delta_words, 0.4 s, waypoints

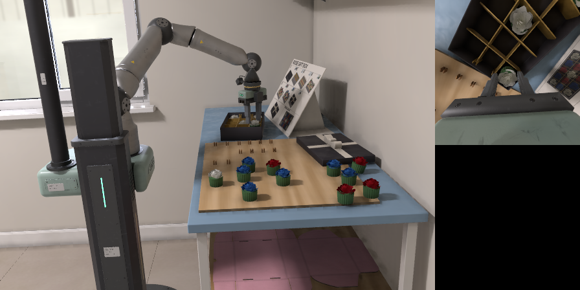R 121 397 1640, 0 100 0, 80 0 60, 43. Camera 475, -2 29 96, 100 6 0

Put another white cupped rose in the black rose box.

R down 15 open 15
